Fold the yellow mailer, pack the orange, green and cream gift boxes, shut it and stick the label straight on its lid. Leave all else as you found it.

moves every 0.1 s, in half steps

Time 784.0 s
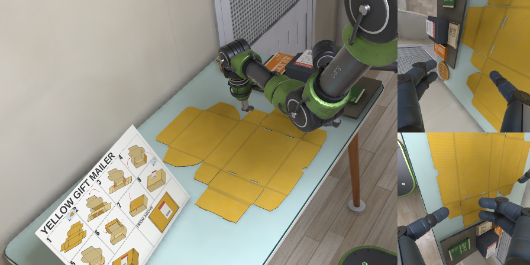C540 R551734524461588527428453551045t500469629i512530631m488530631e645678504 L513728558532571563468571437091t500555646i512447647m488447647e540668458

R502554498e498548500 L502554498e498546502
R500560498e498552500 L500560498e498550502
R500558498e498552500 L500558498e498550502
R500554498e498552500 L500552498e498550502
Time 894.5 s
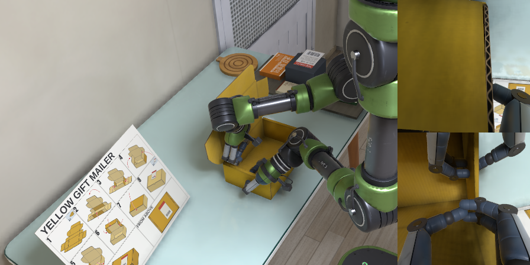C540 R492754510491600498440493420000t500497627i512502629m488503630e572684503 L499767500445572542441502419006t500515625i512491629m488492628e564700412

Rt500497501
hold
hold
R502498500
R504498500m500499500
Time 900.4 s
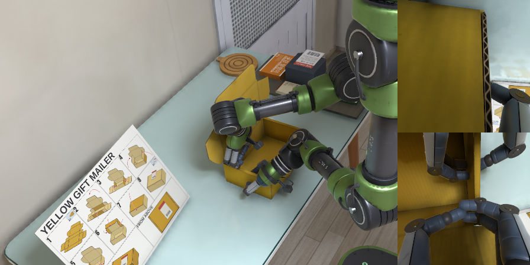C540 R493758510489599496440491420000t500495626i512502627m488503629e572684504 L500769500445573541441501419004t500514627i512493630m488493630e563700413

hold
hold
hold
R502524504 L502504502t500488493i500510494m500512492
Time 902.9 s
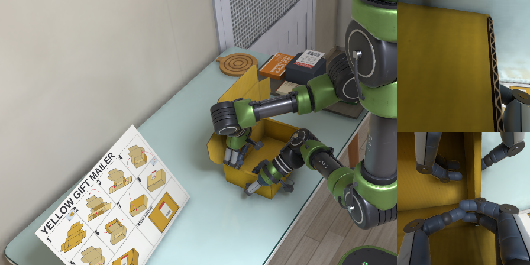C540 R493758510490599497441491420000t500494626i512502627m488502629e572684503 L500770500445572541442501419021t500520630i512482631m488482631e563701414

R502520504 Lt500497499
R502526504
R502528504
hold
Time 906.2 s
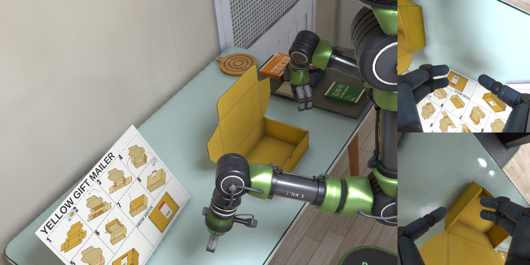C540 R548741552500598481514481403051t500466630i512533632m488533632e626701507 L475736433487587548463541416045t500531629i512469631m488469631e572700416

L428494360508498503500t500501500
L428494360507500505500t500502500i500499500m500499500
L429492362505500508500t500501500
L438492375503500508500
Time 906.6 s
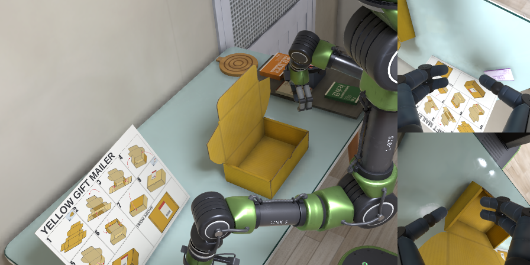C540 R548741551500598481514481403051t500466630i512533632m488533632e626701507 L462735410486584552463544419047t500533629i512469631m488469631e558701416

L460494415
L482496460
hold
hold
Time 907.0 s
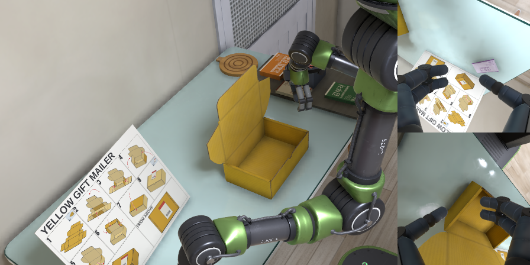C540 R548741551501598481514481403051t500466630i512533632m488533632e626701507 L457735399484583553462544419047t500533629i512468631m488468631e552700413

hold
hold
hold
L504498498
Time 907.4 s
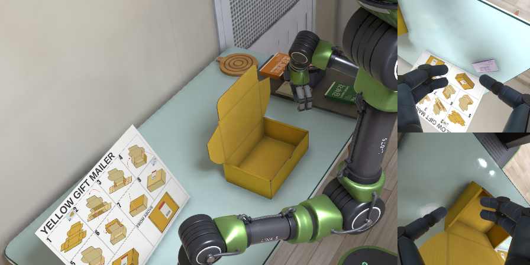C540 R548741551501598481514481403051t500466630i512533632m488533632e626701507 L457734399484583553462544419047t500533629i512468631m488468631e552700413

hold
hold
L504498500
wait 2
B500499500
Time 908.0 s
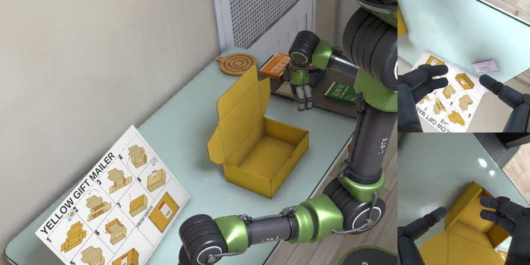C540 R548741551501598481514481403051t500466630i512533632m488533632e626701507 L457734399483583553462544419047t500533629i512468631m488468631e552700413

B500493500
B500484500
R504500504500500500500 B501474499
B501464498
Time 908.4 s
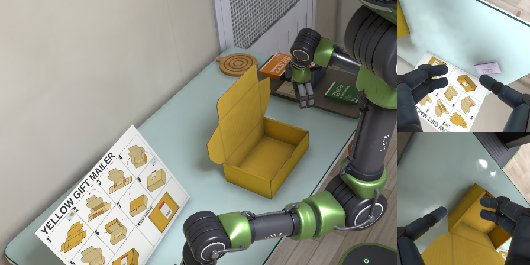C540 R551741556501598481514481403051t500466630i512533632m488533632e629701512 L460735403484583553462544419047t500533629i512468631m488468631e555700418

B500455498
B500447499
B501440498
B501435498
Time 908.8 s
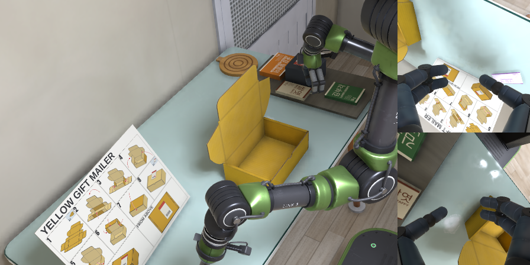C540 R564741574501598481514481403051t500466630i512533632m488533632e641701529 L472734422484583553461544419047t500533629i512468631m488468631e567700436

R502500500 B500432498
B500429498
B501428497
B501429497
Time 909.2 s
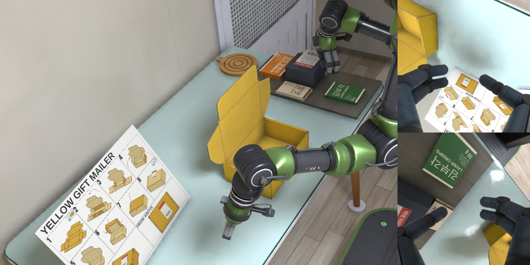C540 R581741598501598481513481403051t500466630i512533632m488533632e658701553 L489734447484583553461544419047t500533629i512468631m488468631e584700460

B501431498
B501435498
B501440498
B500447498
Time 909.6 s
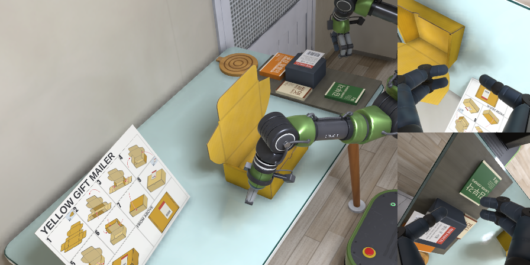C540 R598741622500598481512481403051t500466630i512533632m488533632e674701575 L504734471484583553460544419047t500533629i512468631m488468631e599700483

B500454499
B500463499
B500472499
B500483499
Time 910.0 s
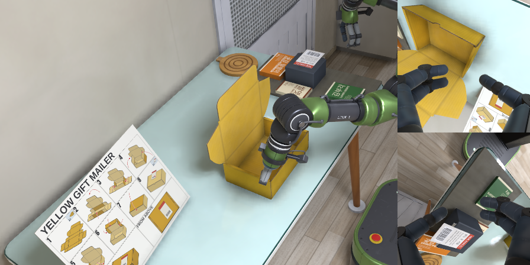C540 R608741635500598481512481403051t500466630i512533632m488533632e684701588 L514734485484584553460543419047t500533629i512468631m488468631e609700496

B500493500
hold
hold
hold
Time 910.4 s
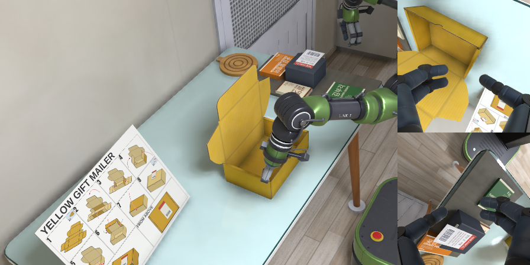C540 R608741636500598481512481403051t500466630i512533632m488533632e685701590 L514735486485583553460544420047t500533629i512468631m488468631e610700497

hold
L504496504
hold
hold
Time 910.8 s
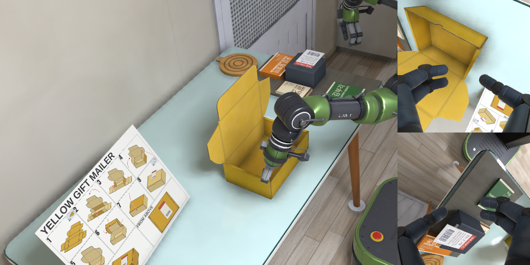C540 R609741636500598481512481403051t500466630i512533632m488533632e685701590 L515734486485583553460544420047t500533629i512468631m488468631e610700497

hold
hold
R502508500e500510500 L502508500e500510500
R502522500e500524500 L502522500e500524500
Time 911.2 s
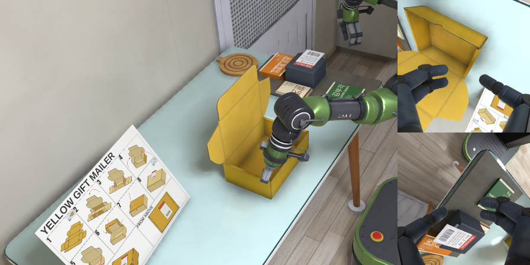C540 R608742636500598481512481403051t500466630i512533632m488533632e685701590 L514735486485583553460544420048t500533629i512468631m488468631e610700497

R502534500e500536500 L502534500e500536500
R502532500e500534500 L502532500e500534500
R502520500e500522500
hold
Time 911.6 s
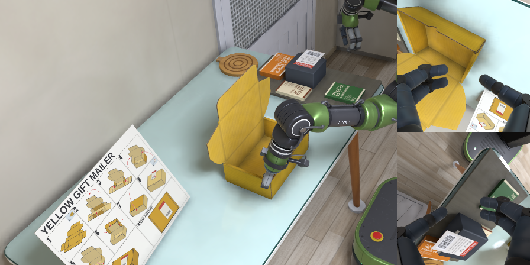C540 R609747636500598481512481403051t500466630i512533632m488533632e685706590 L514740486485583553460544420047t500533629i512468631m488468631e610706497

hold
hold
R483500508502494500500t500497505i500503504m500503504
R461498514502486502500t500496506i500504506m500504506
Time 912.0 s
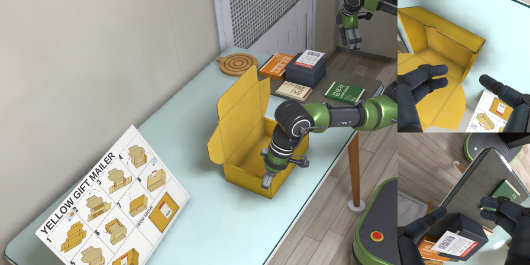C540 R607747636501598481514482403054t500464633i512535634m488535634e685706590 L514740486485583553460544420047t500533629i512468631m488468631e609706497

R446498519504480502500t500495508i500505507m500506508
R442498520504480504500t500497505m500503505
R442498520506480503500t500495508i500504507m500504507
R442498520504480504500t500496505i500504505m500503505
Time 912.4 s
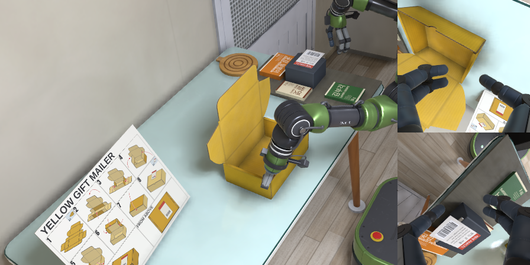C540 R597747640502599484525484405066t500458641i512541642m488541642e677706594 L514740486485583553460544420047t500533629i512468631m488468631e610706497

R442498520504480504500t500494506i500506506m500506506
R444500519504480504500m500504503
R444498519504480504500t500494502i500506502m500506502
R442498520506478503500t500497501i500502501m500502501
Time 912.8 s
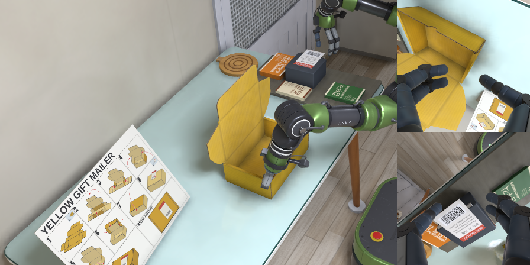C540 R587747643502599487537487408078t500452645i512547646m488547646e670705597 L514740486485583553460544420047t500533629i512468631m488468631e610706497

R442498520506478503500t500494500i500506500m500506500
R443498517506480503500t500497500i500503500m500503500
R444498519504480504500t500493500i500507500m500507500
R444498519504480504500t500497500i500504500m500504500
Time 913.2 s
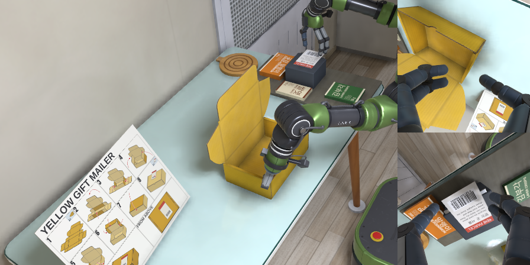C540 R576747647502599490549490413089t500447646i512552646m488552647e662703600 L514740486485583553460544420047t500533629i512468631m488468631e610706497

R444498519504480502500t500493500i500508500m500508500
R442498520504480504500t500496500i500504500m500504500
R442498520504480504500t500492500i500507500m500507500
R442498520504480504500t500496500i500503500m500504500
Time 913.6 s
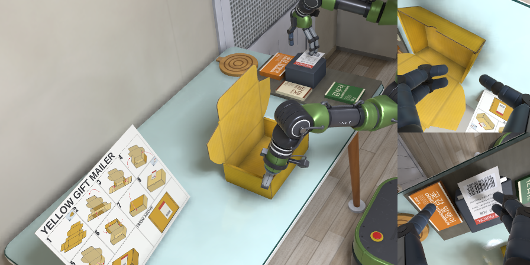C540 R566747650502600493559493419102t500440646i512558647m488558647e654700604 L514740486485583553460544420047t500533629i512468631m488468631e610706497

R444498519506480503500t500493500i500507500m500507500
R444498519506480503500t500496500i500504500m500504500
R444498519504480504500t500493500i500508500m500507500
R444498519504480504500t500496500i500504500m500504500
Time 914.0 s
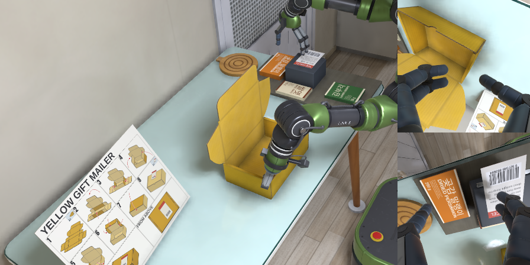C540 R556747653502600496568496427115t500433646i512565647m488565647e647696607 L514740486485583553460544420047t500533629i512468631m488468631e610706497

R444498519504478504500t500494500i500507500m500507500
R444498519504478504500i500504500m500504500
R442496520504480504500t500494500i500506500m500506500
R446496519504482504500i500504500m500504500
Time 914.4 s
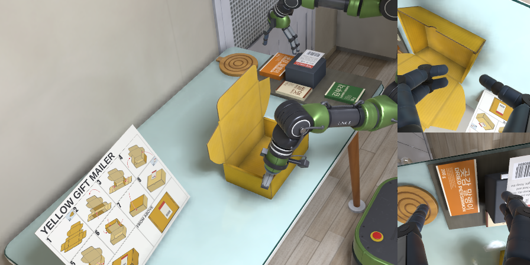C540 R545747657501600499577498436126t500427646i512572646m488572647e639691611 L514740486485583553460544420047t500533629i512468631m488468631e610706497

R463498514504486504500t500497500
R483498508
hold
hold
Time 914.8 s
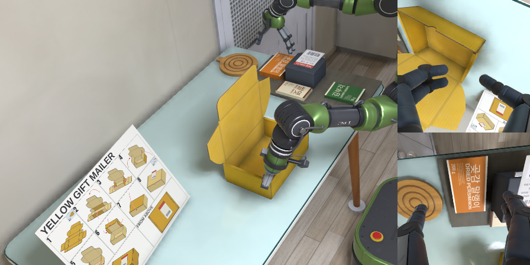C540 R541747658500600500580500440126t500425646i512574646m488574647e635689612 L514740486485583553460544420047t500533629i512468631m488468631e610706497

hold
hold
hold
R498520504
R495538507
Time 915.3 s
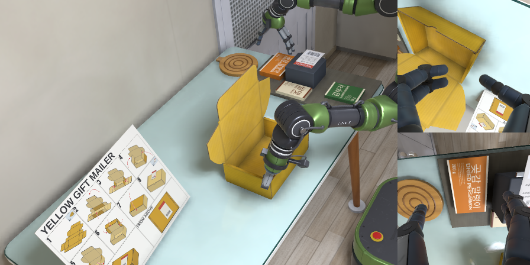C540 R541748659500600500580500440126t500425646i512574646m488574647e635689612 L514740486485583553460544420047t500533629i512468631m488468631e610706497

R491554511
R491558511
R498556504
R508552497
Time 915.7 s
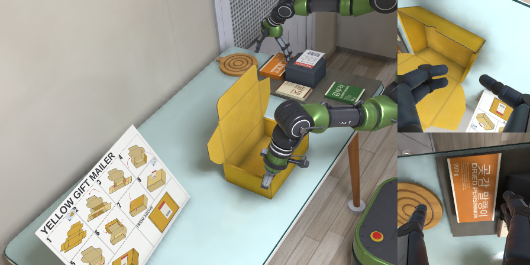C540 R540758660500600500580500440126t500425646i512574647m488574647e631686614 L514740486485583553460544420047t500533629i512468631m488468631e610706497

R511542493
R511536493
R508532495
R506532497
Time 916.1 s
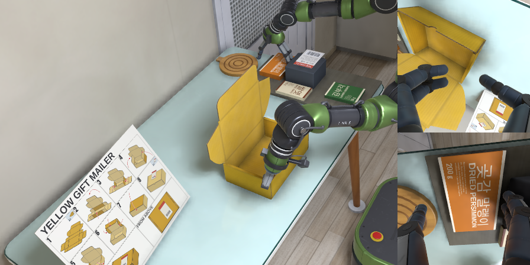C540 R541765659500600500580500440126t500425646i512574647m488574647e632686614 L514740486485583553460544420047t500533629i512468631m488468631e610706497

R504530500
R504526500t500504500i500496500m500496500
R502516500t500505500i500495500m500495500
R504508500i500495500m500495500
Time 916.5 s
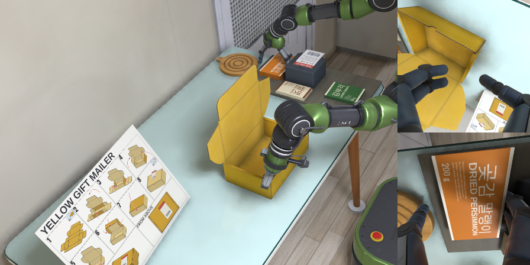C540 R541769659500600500580500440125t500429646i512571646m488571646e630684615 L514740486485583553460544420047t500533629i512468631m488468631e610706497

Rt500504500i500501500m500501500
Rt500502501i500497501m500498501
Rt500510503i500490503m500491503
Rt500521504i500481504m500481504
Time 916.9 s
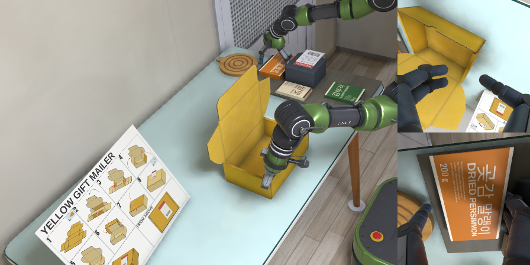C540 R541770659500600500580500440116t500435647i512568647m488568647e630684615 L514740486485583553460544420047t500533629i512468631m488468631e610706497

Rt500530503i500475504m500474504
Rt500521502i500480503m500480503
Rt500513500i500486501m500486501
Rt500512499i500487500m500487500
Rt500520498i500481500m500481500
R502502502t500522498i500480500m500480500
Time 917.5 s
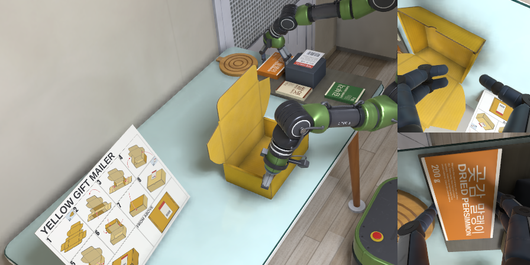C540 R541769659500600500580500440090t500450648i512557649m488557649e630684615 L514740486485583553460544420047t500533629i512468631m488468631e610706497

R502492502t500524496i500477499m500477499
R502478502t500525496i500476499m500476499
R502452500t500526496
R504430500
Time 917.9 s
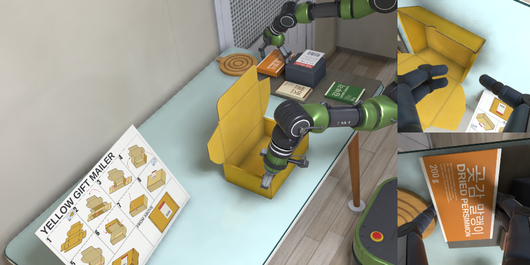C540 R541766659500600500580500440089t500449647i512555648m488555648e631685614 L514740486485583553460544420047t500533629i512468631m488468631e610706497

R504410498
R504402500
R502406500
R502420500
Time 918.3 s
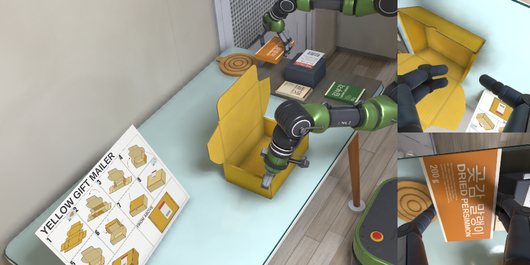C540 R541749659499600500580501440089t500449646i512555648m488555648e635688613 L514740486485583553460544420047t500533629i512468631m488468631e610706497

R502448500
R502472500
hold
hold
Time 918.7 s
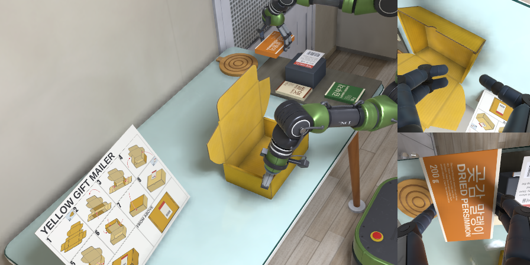C540 R541745659500600500580500440089t500449646i512555648m488555648e635688613 L514740486485583553460544420047t500533629i512468631m488468631e610706497

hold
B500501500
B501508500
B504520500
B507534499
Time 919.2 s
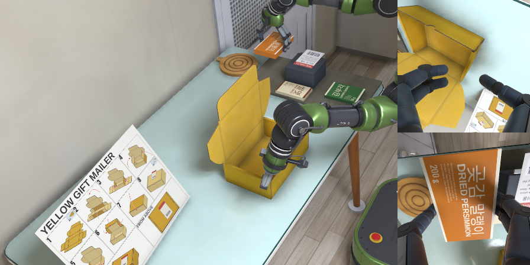C540 R540745657499600500580500440089t500449646i512555648m488555648e632688610 L513739484484584553460543419048t500533629i512468631m488468631e607706495

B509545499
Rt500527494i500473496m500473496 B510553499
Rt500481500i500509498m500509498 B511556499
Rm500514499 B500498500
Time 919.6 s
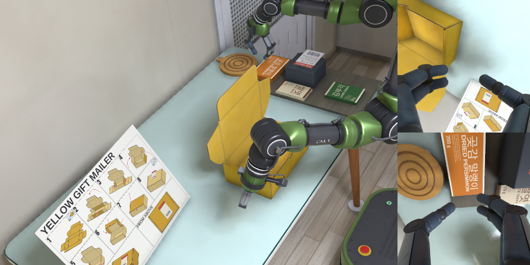C540 R523745642500600500580500440039t500475643i512530646m488530646e617688596 L496740469485583553460544420048t500533629i512468631m488468631e591706481

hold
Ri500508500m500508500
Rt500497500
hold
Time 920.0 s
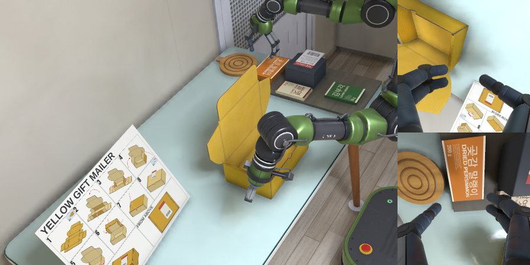C540 R531745651498600499580501440078t500452645i512547646m488547647e623690601 L505737477483584552459542419048t500533629i512468631m488468631e599706487

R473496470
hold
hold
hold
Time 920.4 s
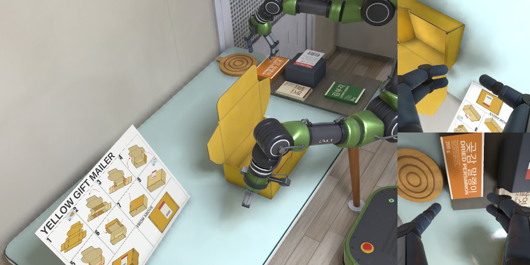C540 R526745645500600501580500440079t500451645i512547646m488547647e621688601 L500742472485583554460545420048t500533629i512468631m488468631e596706485

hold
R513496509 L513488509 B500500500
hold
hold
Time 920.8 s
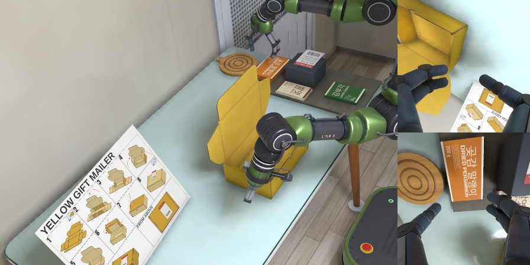C540 R529744647499600500580500440079t500451645i512547646m488547647e621688600 L502739474484584553459543419048t500533629i512468631m488468631e596706485

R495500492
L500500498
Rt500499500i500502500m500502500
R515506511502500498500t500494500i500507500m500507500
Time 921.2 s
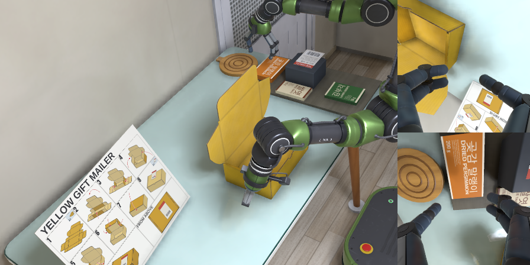C540 R527744646500600500580500440079t500451645i512547646m488547647e621688600 L500741473485583553460544420048t500533629i512468631m488468631e596706485

R526518522506500495500t500499500i500502500m500502500
R535530529509500493500t500492500i500508500m500508500 L502498500
R539536532511500493500t500496500i500501500m500501500
R537540531509500493500t500490500i500510500m500510500
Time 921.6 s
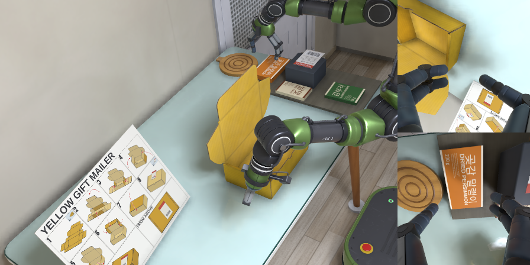C540 R532749650503600504580500440092t500445645i512554647m488554647e623689601 L501740473485583553460544420048t500533629i512468631m488468631e596706485

R533546525507500493500t500490500i500511500m500511500
R524554518506500495500
R515558509
R506560503
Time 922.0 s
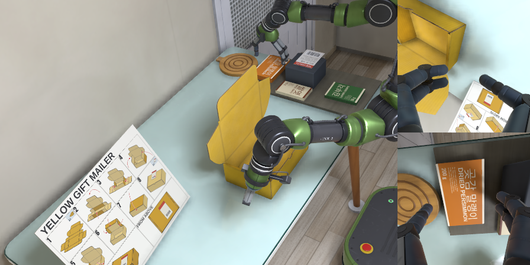C540 R536758654506599508580500440112t500435646i512564647m488564647e624690601 L501740473485583553460544420048t500533629i512468631m488468631e596706485

R504560500
R502554500
R502546500t500502500i500499500m500499500
R502530500t500510500i500490500m500491500
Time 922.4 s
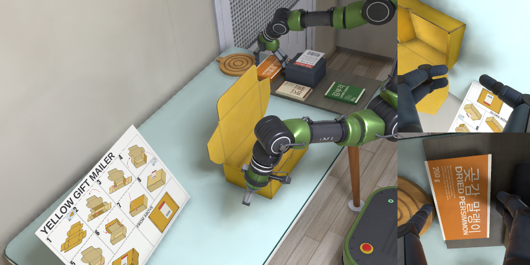C540 R536768654507599508580500440112t500435645i512564647m488564647e622688602 L501740473485583553460544420048t500533629i512468631m488468631e596706485

R504516500t500512500i500488500m500489500
R502504500t500512500i500489500m500489500
Rt500504500i500489500m500487500
Rt500497500i500501500m500486501
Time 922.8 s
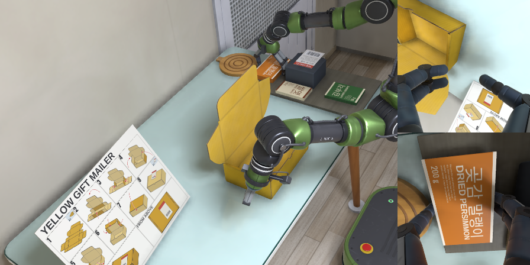C540 R537770654507599508580499440095t500445645i512554647m488559646e621687603 L501740473485583553460544420048t500533629i512468631m488468631e596706485

Rt500501500i500499500m500491501
Rt500516500i500490501m500490502
Rt500529498i500479500m500479502
Rt500535496i500472499m500471501
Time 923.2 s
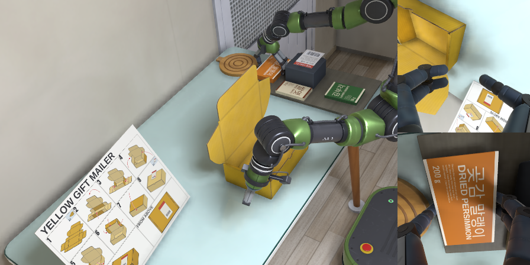C540 R537770654507599508580499440090t500450645i512556647m488557646e621687603 L501740473485583553460544420048t500533629i512468631m488468631e596706485

Rt500531496i500469498
R500492502t500531495i500465497m500469499
R500480502
R500458502
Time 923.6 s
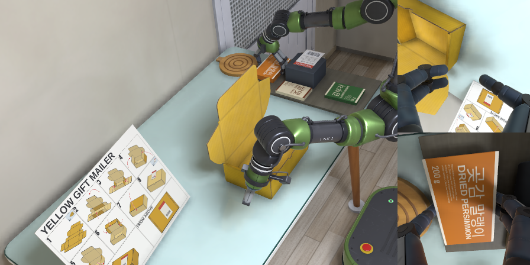C540 R536768654507599508580499440089t500449645i512555646m488555646e621688603 L501740473485583553460544420048t500533629i512468631m488468631e596706485

R502436502t500533496i500467498m500472499
R504416500507500509500
R506404497512500521500
R506406497517500527500
